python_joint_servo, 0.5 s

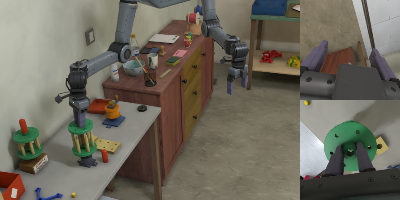R joints 2 15 73 82 -44 -91 -120, 211 -700 232, -1 -13 -99, -100 -1 1, 30. L joints 10 -5 -23 84 -2 -95 26, 459 61 215, 0 0 -100, 0 -100 0, 94. Torso joints 664. Base. Camera 1514 -1219 1092, -71 50 -49, 60 79 -7
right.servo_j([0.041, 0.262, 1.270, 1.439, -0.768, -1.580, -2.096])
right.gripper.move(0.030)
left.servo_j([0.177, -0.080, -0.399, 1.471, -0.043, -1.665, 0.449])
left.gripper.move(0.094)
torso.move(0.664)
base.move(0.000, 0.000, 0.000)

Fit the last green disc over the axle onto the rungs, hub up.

right.servo_j([-0.011, 0.286, 1.209, 1.363, -0.733, -1.484, -2.068])
right.gripper.move(0.000)
